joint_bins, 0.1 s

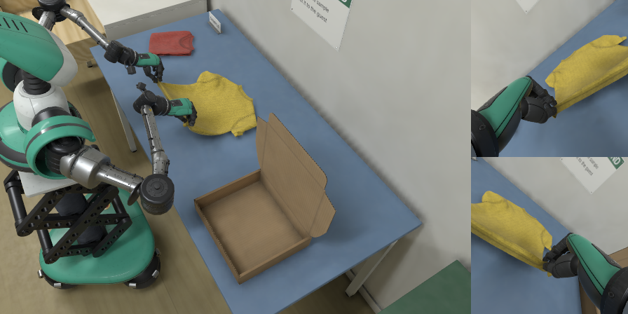R joints 81 56 -72 135 36 -87 75, 482 -120 138, 20 0 -98, 98 0 20, 0, tips 14 39 125, 21 52 126, 4 52 126, -13 47 122, -28 49 110. L joints 121 60 -112 136 46 -71 87, 481 141 137, 19 0 -98, -98 1 -19, 0, tips 15 -36 125, 23 -50 126, 4 -49 127, -13 -47 122, -28 -49 110. Torso joints 201. Base. Camera 133 -1047 1194, 31 52 -80, 86 -50 1

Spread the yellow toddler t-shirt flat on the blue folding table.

125 130 126 131 128 128 130 0 128 128 128 128 128 128 128 128 128 128 128 128 128 128 128 126 129 125 131 127 128 130 0 128 128 128 128 128 128 128 128 128 128 128 128 128 128 128 128 128 128 128
